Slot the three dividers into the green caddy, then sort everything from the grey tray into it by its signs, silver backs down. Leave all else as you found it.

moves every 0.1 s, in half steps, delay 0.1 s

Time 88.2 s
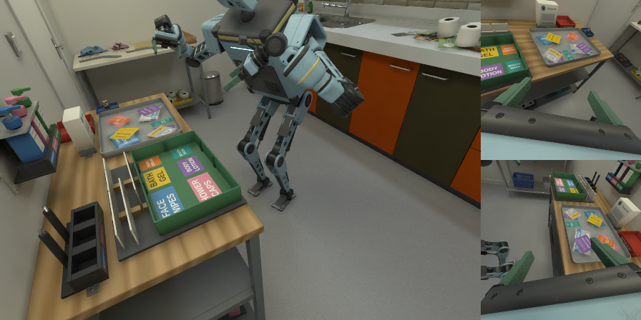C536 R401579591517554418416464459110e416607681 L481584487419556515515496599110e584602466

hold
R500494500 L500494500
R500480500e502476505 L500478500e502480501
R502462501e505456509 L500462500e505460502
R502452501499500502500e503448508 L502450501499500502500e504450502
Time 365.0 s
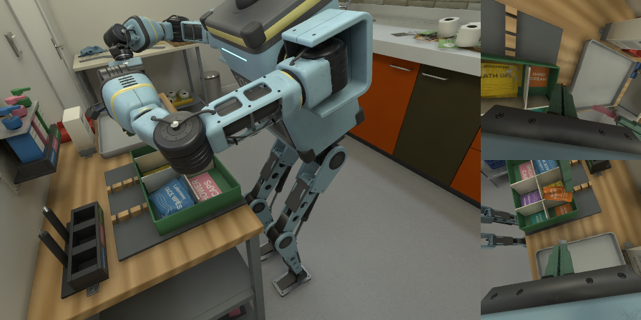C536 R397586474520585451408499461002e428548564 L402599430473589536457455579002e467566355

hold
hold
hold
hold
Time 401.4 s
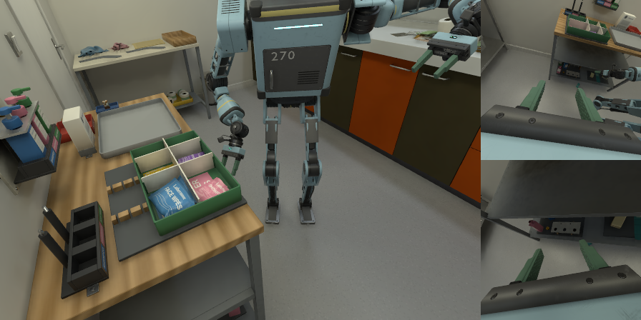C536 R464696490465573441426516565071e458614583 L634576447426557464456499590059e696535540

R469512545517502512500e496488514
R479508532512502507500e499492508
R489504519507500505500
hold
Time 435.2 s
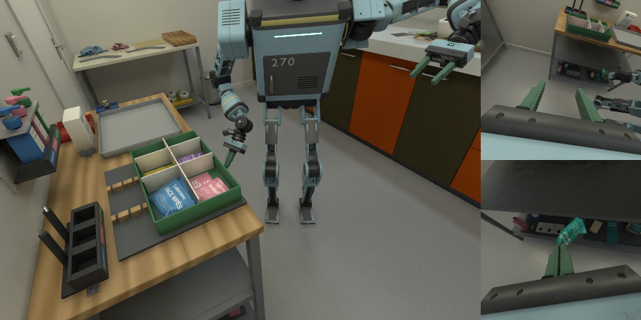C536 R465694502454571447424500565002e462614592 L634581447426557464456499590059e694532539

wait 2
R499496497498500499500 L500496500
R500482496e496486498 L500480500498500499500e499482502
R499464493e495470498 L502460501e501464503
R499450493498500499500e494460499 L502448501498500499500e503454503
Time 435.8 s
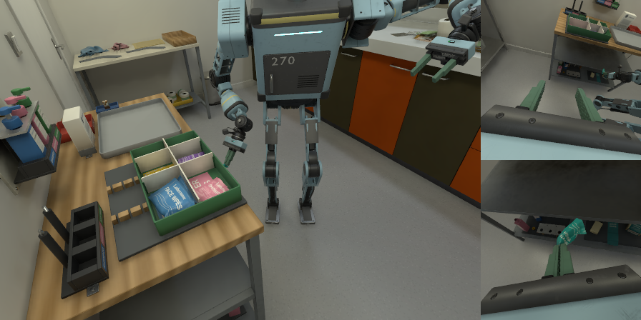C536 R465691501454571446424501565002e462613592 L634578447426557464456500590059e694531539

R500448496e491458500 L500446500e503456503
R501452498e493460501 L499450502e505460502
R501458503e493462501 L500458500e506462501
R501468507e493464501 L500472500e507468494
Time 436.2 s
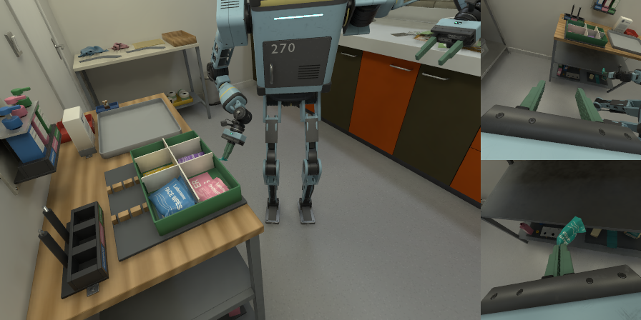C536 R465679500454570445424501565002e460604591 L634566447426557463456501590059e694521540

R501484512502500501500e496470498 L499488497502500501500e508476492
R501500512504500500500 L499504497
L501508498503500499500
hold
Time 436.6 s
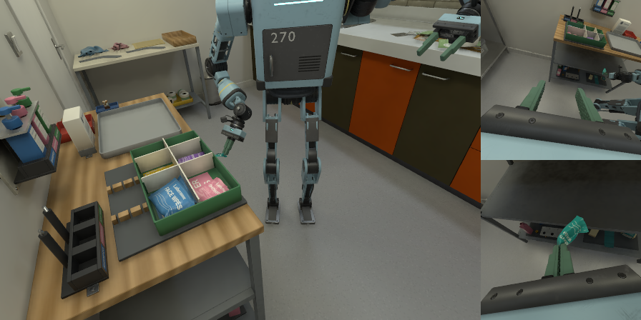C536 R465677503454571447424500565002e460598591 L634564446426557464456499590059e696516538

hold
hold
hold
hold
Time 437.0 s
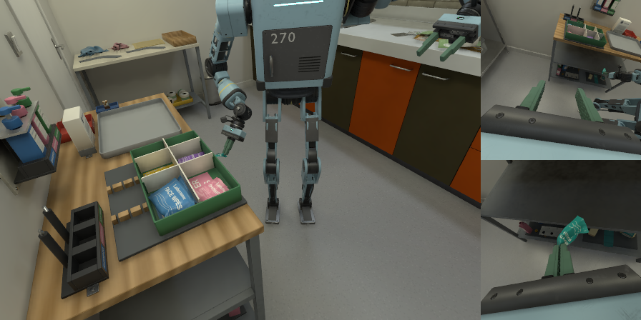C536 R465677502454571447424500565002e459599591 L634564447426557464456499590059e696516538

hold
Re485498494
Re466498478
R501500498e450496465
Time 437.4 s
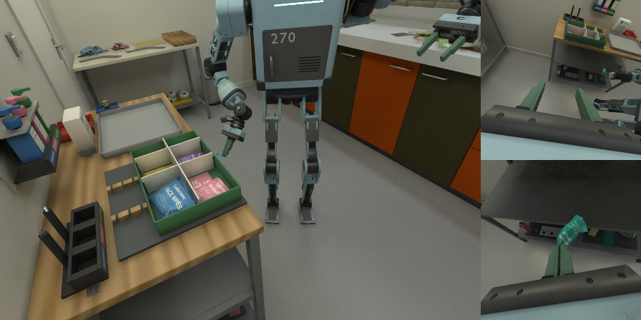C536 R465676502454571447424500565002e458599591 L634564447426557464456499590059e696516538

Re448494460
Re449492456
Re452492455
R500500500e456494455
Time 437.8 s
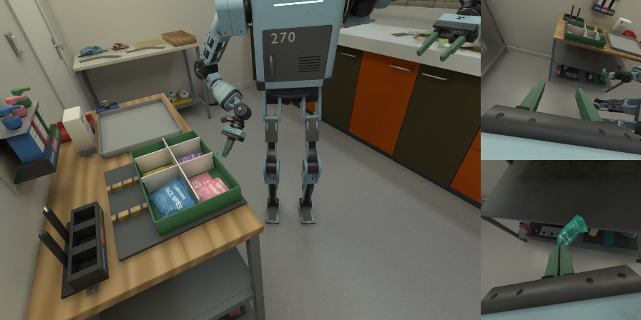C536 R465676502454571447424500565002e447597582 L634563447426557464456499590059e696516538

Re461494455
Re466492452
Re469492451
R502500501e471492452 L500502500
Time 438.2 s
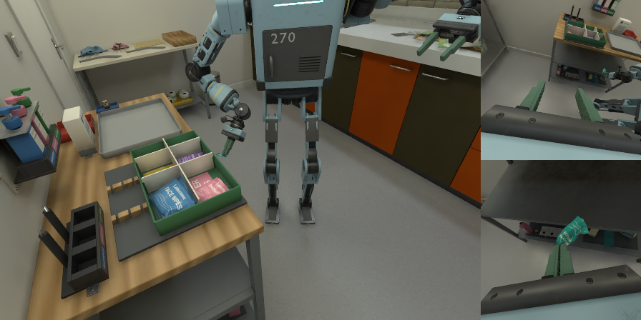C536 R465676502454571447424500565002e439596572 L634563447426557464456499590059e696516538

Re474494454
Re479492454
Re481492453
R501500498500498500500e483492453
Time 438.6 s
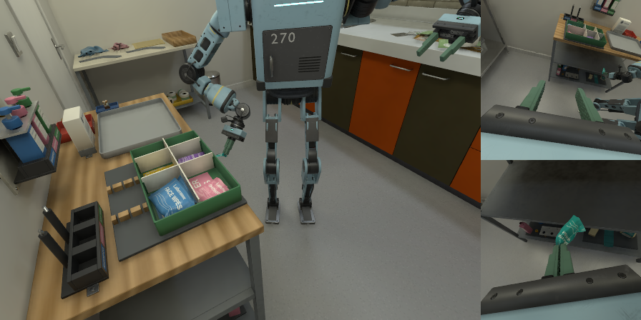C536 R465676502454571446424500565002e433595561 L634564447426557464456499590059e696516538

R500502500e487492455
R500500500e490492454
R502496496e491494457
R508484486500498500500e491494470
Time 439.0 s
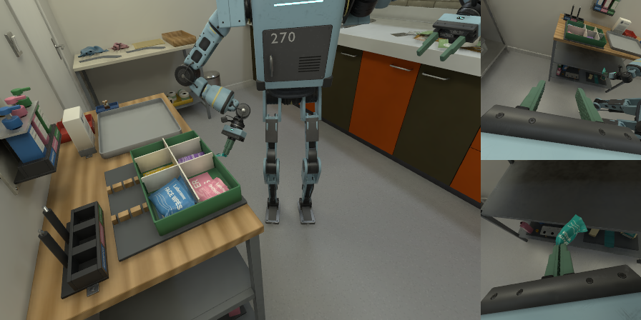C536 R465676502454571446424500565002e430593551 L634564447426557464456499590059e696516538

R517468470501494498500
R526450455503490499500
R535436441502488501500
R538430434500488500500 L500500500
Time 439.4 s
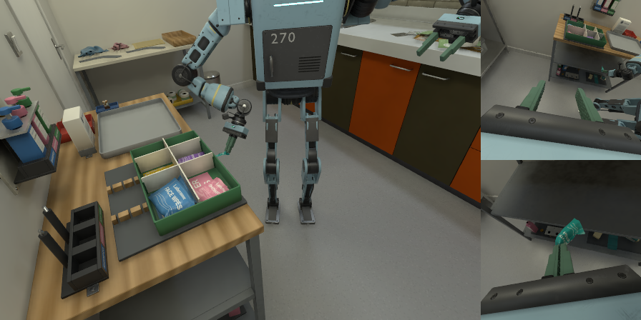C536 R469668494458572445420500560002e428591545 L634564447426557464456499590059e696516538

R538428434501488498500
R537428435501486498500
R537428435501486498500
R536426437503488499500
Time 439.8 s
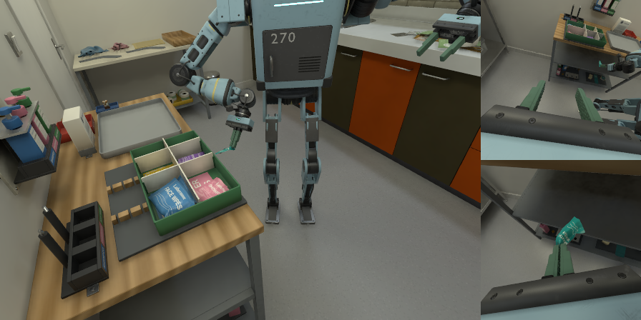C536 R478652480464573441415500552002e428590538 L634564447426557464456499590059e696516538

R534424436503488499500
R529424439505488498500
R527422442505488498500e505482443
R525418443505488498500
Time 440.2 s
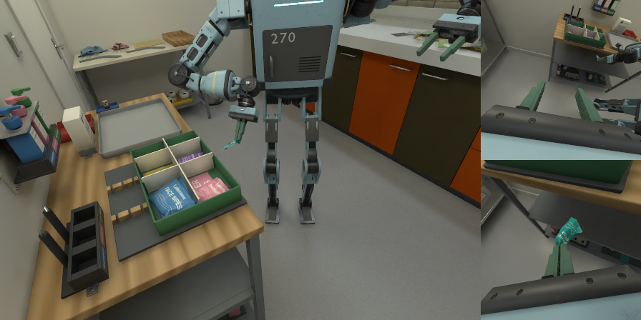C536 R485635466470575441411499545002e429588527 L634564447426557464456499590059e696516538

R521416446506490496500
R518416449508492497500
R514414449508492497500
R505414450511492496500
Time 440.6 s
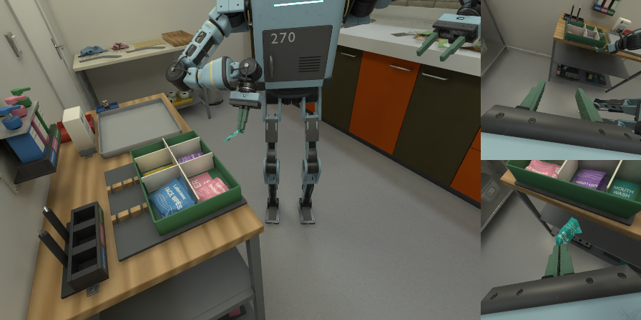C536 R489616454476579443408499538002e431584515 L634564447426557464456499590059e696516538

R489416451511492496500
R461428459513494495500
R437442468513496495500
R420458478513498495500e448442523
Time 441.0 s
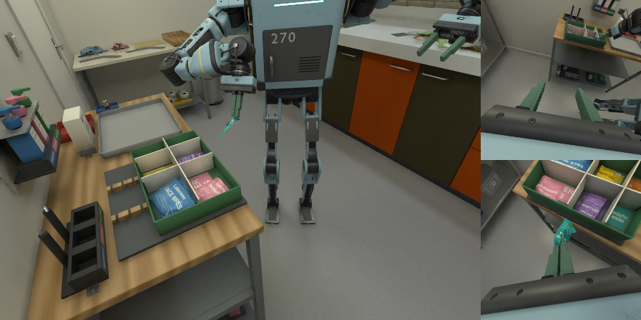C536 R484598445482584450406500533002e429574506 L634564447426557464456499590059e696516538

R412474488511502496500e446444538
R410486496508502497500
R411492503507502499500
R414502508505504498500
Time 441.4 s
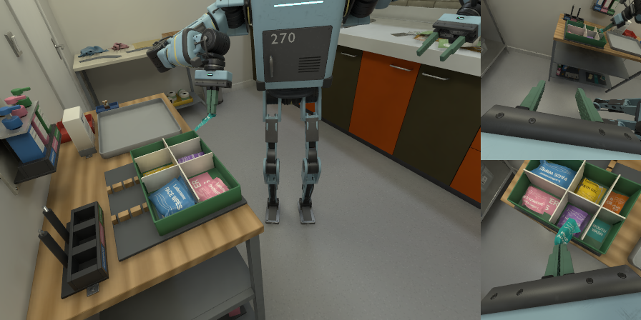C536 R465593443484589456406500534002e418563514 L634564447426557464456499590059e696516538

R416506511505506498500
R416508513e474472559
R421508511503504499500e478470556
R439508510503504499500
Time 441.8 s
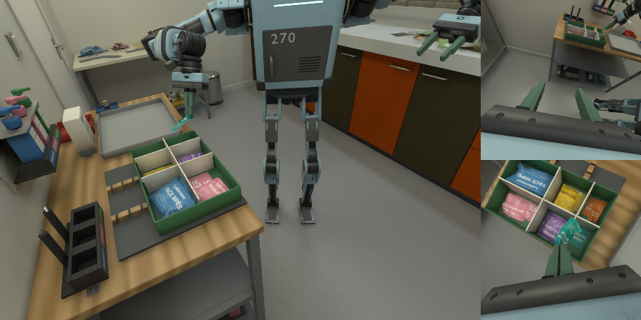C536 R446594445484590460407500537002e411555528 L634564447426557464456499590059e696516538

R457504508
R479504504502502501500
hold
hold
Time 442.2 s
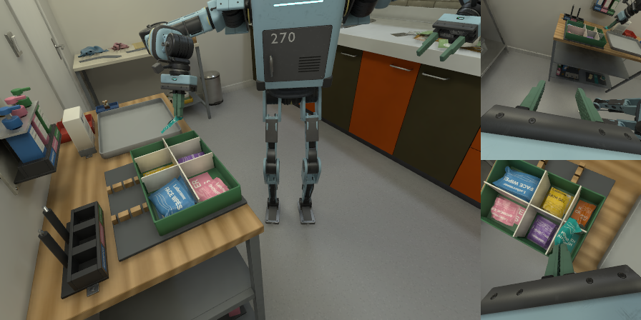C536 R438595447484591461408500538002e408550534 L634564447426557464456499590059e696516538

hold
hold
hold
hold
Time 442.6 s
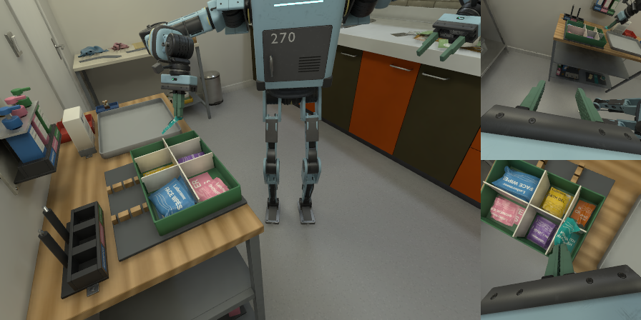C536 R438595447484591461408500538002e408550534 L634564447426557464456499590059e696516538

hold
hold
hold
hold
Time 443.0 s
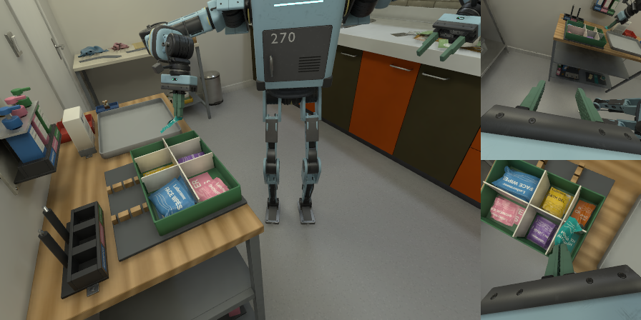C536 R438595447484591461408500538002e408550534 L634564447426557464456499590059e696516538

hold
hold
hold
hold
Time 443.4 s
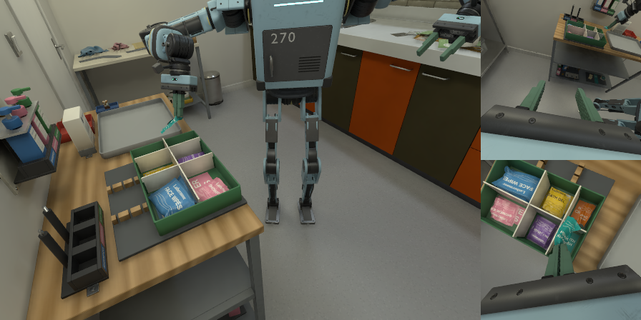C536 R438595447483591461408499538002e408550534 L634564447426557464456499590059e696516538

hold
hold
hold
hold
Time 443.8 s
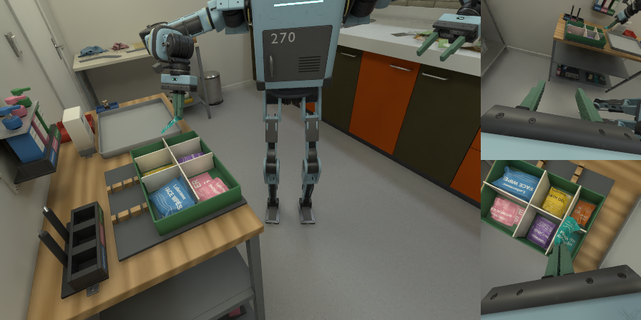C536 R438595447483591461408500538002e408550534 L634564447426557464456499590059e696516538

hold
hold
hold
hold
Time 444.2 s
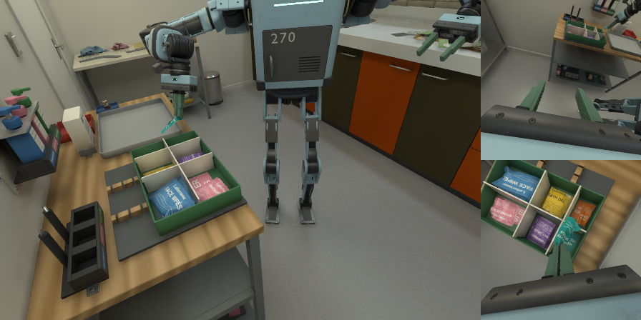C536 R438595447483591461408500538002e408551534 L634564447426557464456499590059e696516538

hold
hold
hold
hold
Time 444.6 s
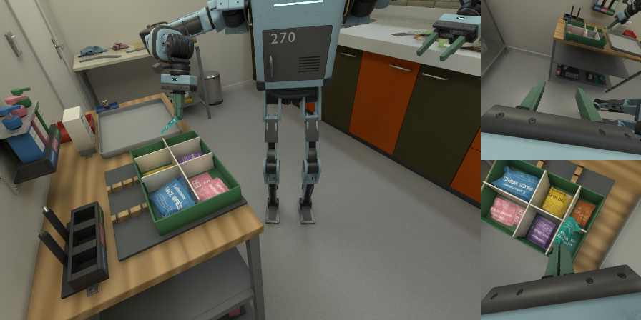C536 R438595447483591462408499538002e408551534 L634564447426557464456499590059e696516538

hold
hold
hold
hold
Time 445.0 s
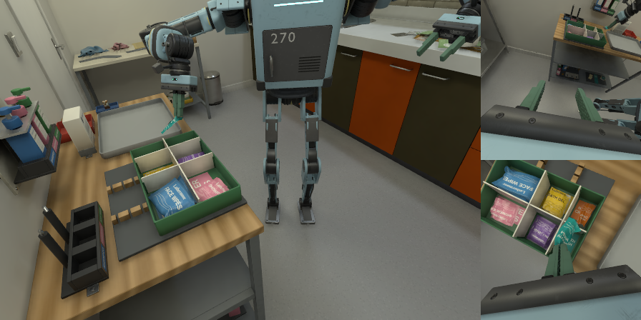C536 R438595447483591462408499538002e408551534 L634564447426557464456499590059e696516538

hold
hold
hold
hold
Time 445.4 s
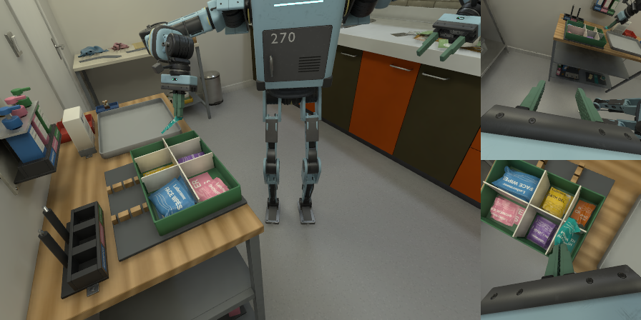C536 R438595447483591462408499538002e408550534 L634564447426557464456499590059e696516538

hold
hold
hold
hold
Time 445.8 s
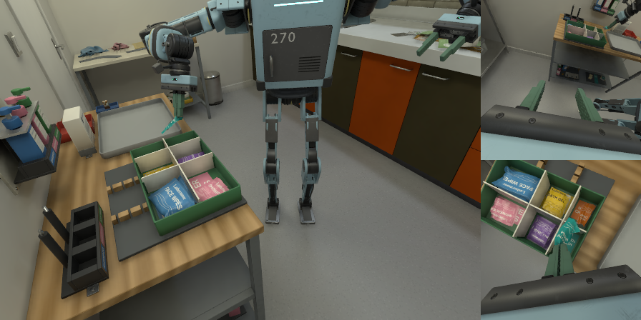C536 R438595447483591462408499538002e408550534 L634564447426557464456499590059e696516538

hold
hold
hold
hold
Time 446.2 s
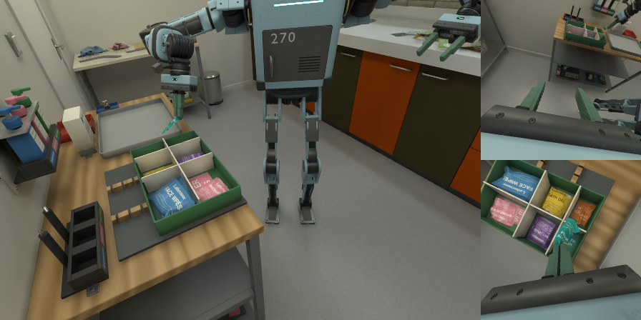C536 R438595447483591462408499538002e408550534 L634564447426557464456499590059e696516538

hold
hold
hold
hold
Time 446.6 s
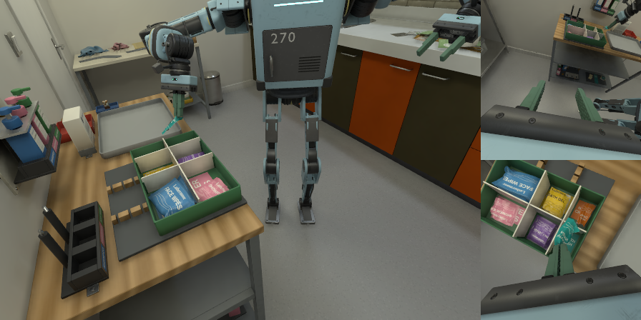C536 R438595447483591462408499538002e408551534 L634564447426557464456499590059e696516538

hold
hold
hold
hold
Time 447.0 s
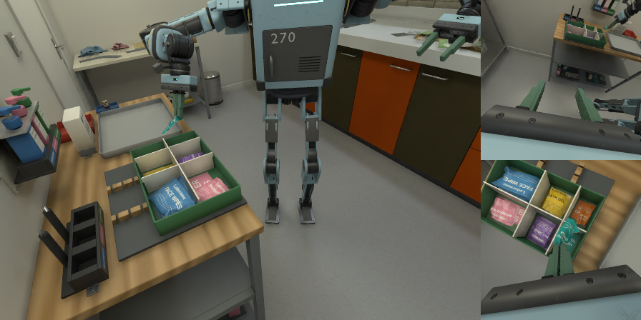C536 R438595447483591461408500538002e408551534 L634564447426557464456499590059e696516538

hold
hold
hold
hold
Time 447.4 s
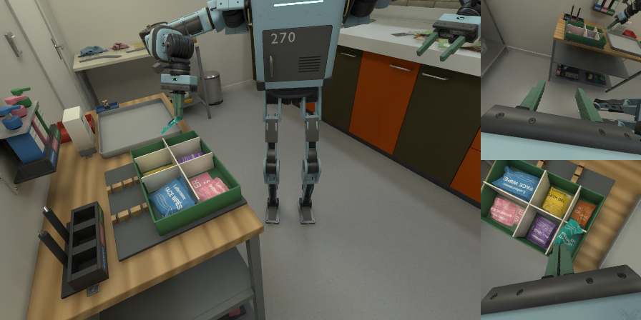C536 R438595447484591461408500538002e408550534 L634564447426557464456499590059e696516538

hold
R504512506505500498500
R510526511511502496500
R513540510511504494500
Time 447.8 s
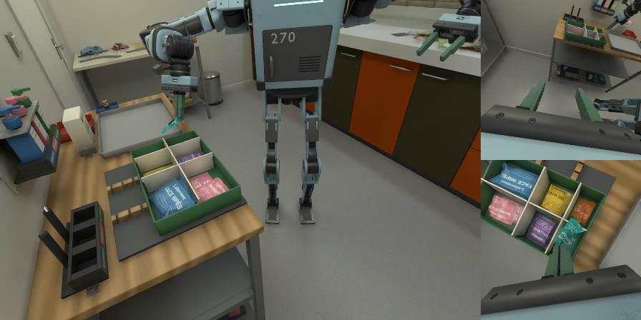C536 R439597447484592464408500538002e408551534 L634564447426557464456499590059e696516538

R512546507511504494500
R507550505509504495500
R501552503506504496500
R500552500
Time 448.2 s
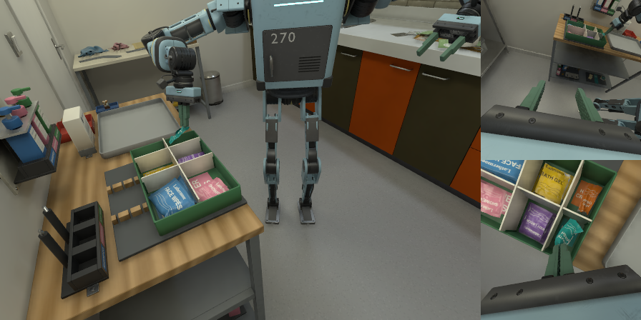C536 R441607449487595471409500541002e410555532 L634564447426557464456499590059e696516538

R500548500
R502544501
R500538500
R500534500
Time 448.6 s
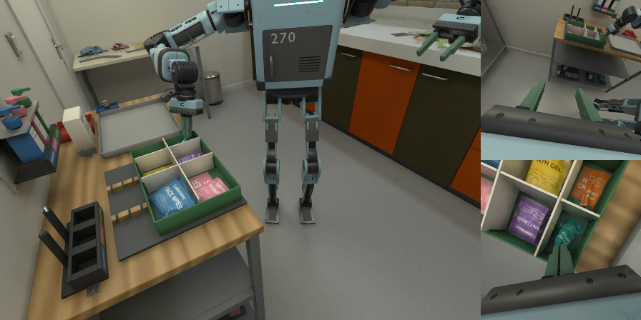C536 R441618449488595472409500542002e411559532 L634564447426557464456499590059e696516538

R500528500
R500524500499500502500
R500520500497500501512
R500512500
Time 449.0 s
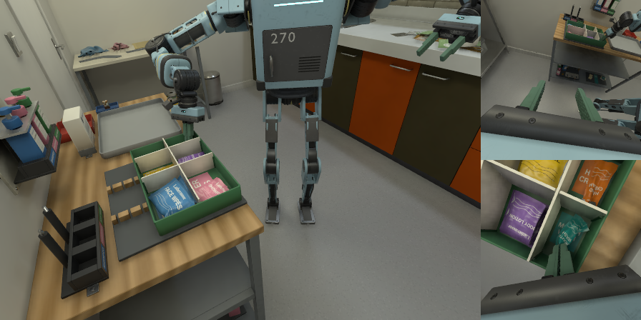C536 R441624449487595472409500542002e412561532 L634564447426557464456499590059e696516538

hold
hold
hold
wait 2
R500496500
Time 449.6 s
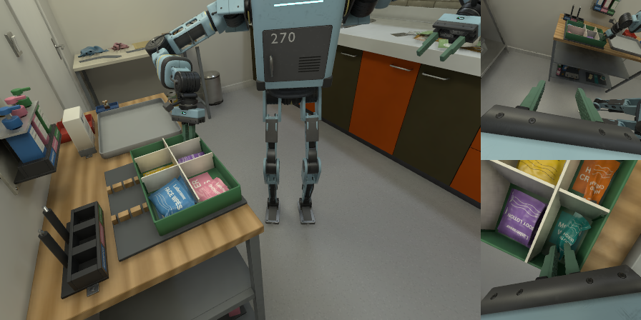C536 R441625449487595471409500542014e412562532 L634564447426557464456499590059e696516538

R500484500
R500470500
R499454497499500502500
R500442496497500501503
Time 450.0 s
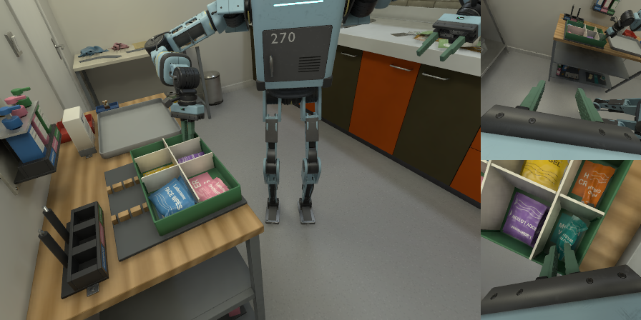C536 R441620449487595471409500542014e411560532 L634564447426557464456499590059e696516538

R502434495497500501500
R508432491497502503518
R525430483494506504500
R541432476492508503529
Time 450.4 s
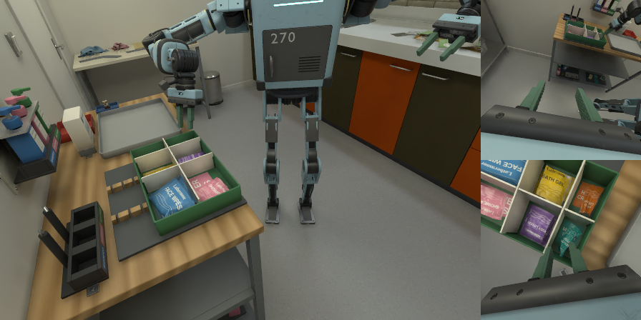C536 R442605447485594468410500543035e410557531 L634564447426557464456499590059e696516538

R554436471491510505500
R562438468491512505532
R562440468491512505500
R557446470493512506517
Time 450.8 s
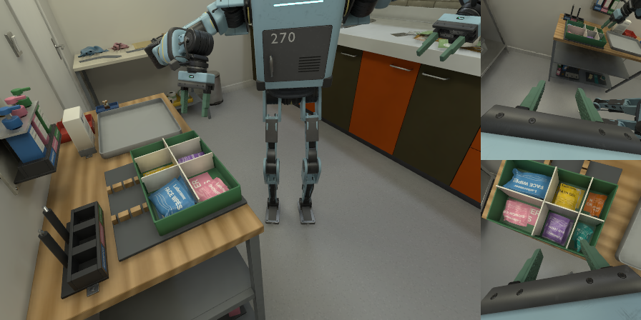C536 R454591440479591464413500550080e415560518 L634564447426557464456499590059e696516538

R545460478494510504500e530494441
R528474486e514480463
R512486492497502501500e505486483
Re502496495
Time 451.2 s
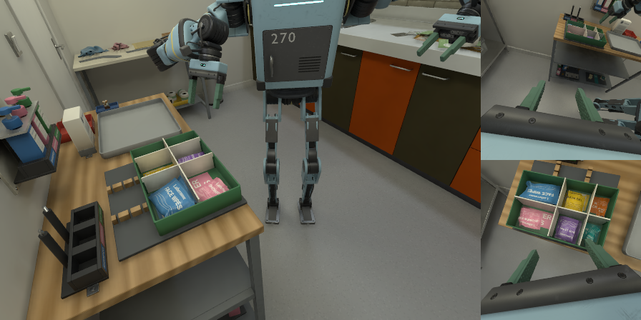C536 R463583436475589462417500555090e422560506 L634564447426557464456499590059e696516538

R500500500500500500500
hold
hold
hold
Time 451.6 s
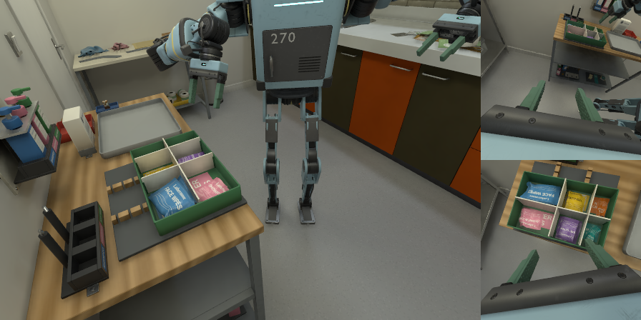C536 R463583436474589462417500555090e422559505 L634564447426557464456499590059e696516538

hold
hold
hold
hold
